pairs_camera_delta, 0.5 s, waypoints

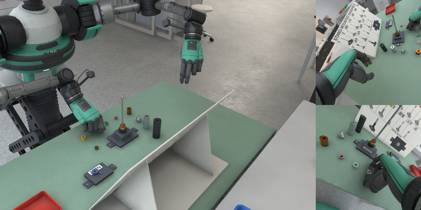R -227 96 1032, 3 80 59, 77 36 -52, 6, tips 18 32 106, 18 61 109, 6 45 62, -10 43 56, -22 42 51. L 98 -101 1043, -6 84 54, 8 -54 84, 27, tips 15 -26 124, 24 -68 126, 7 -67 125, -10 -40 66, -22 -39 60. Base. Camera 656, 6 -83 -55

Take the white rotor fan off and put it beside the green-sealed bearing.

R: position x=+0 y=+0 z=+0 rotation rx=+0.0 ry=-0.2 rz=-0.1 grip=+12 thumb thumb_x=-1 thumb_y=-9 thumb_z=+0 index index_x=-1 index_y=+8 index_z=-1 middle middle_x=+0 middle_y=-1 middle_z=+6 ring ring_x=+0 ring_y=-1 ring_z=+2 little little_x=+1 little_y=-1 little_z=+0 | L: position x=+0 y=+0 z=+0 grip=+1 thumb thumb_x=+0 thumb_y=+0 thumb_z=+0 index index_x=+0 index_y=+0 index_z=+0 middle middle_x=+0 middle_y=+0 middle_z=+0 ring ring_x=+0 ring_y=+0 ring_z=+0 little little_x=+0 little_y=+0 little_z=+0 | base forward=+0 left=+0 turn_left=+0.0
